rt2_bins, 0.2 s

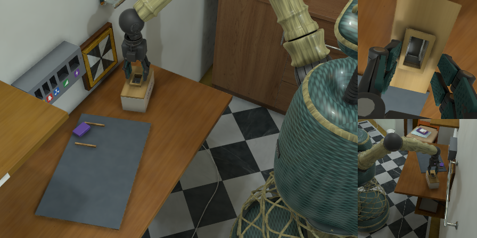R 700 -333 136, 0 0 -100, -99 12 0, 55. Camera 468 756 1142, 4 -65 -76, -100 -6 0

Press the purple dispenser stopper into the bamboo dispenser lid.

0 144 151 133 128 126 116 129
